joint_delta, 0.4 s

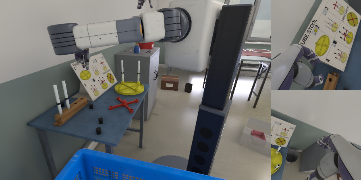R joints 120 55 -77 91 -94 98 -144, 544 -307 1373, 0 0 -100, 100 0 0, 96, tips 15 -12 123, 21 106 124, 4 106 125, -13 107 122, -28 104 102. L joints 79 51 -85 99 62 -56 36, 619 204 1008, 0 0 -100, -95 33 0, 32, tips 15 -23 124, 24 -70 126, 6 -71 125, -10 -40 66, -21 -39 59. Torso joints 759. Base. Camera -217 753 1273, 57 -71 -41, -78 -63 1

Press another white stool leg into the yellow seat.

L471619520494563545396499t500500500i500499500m500500500r500500499l500500500 B500500500
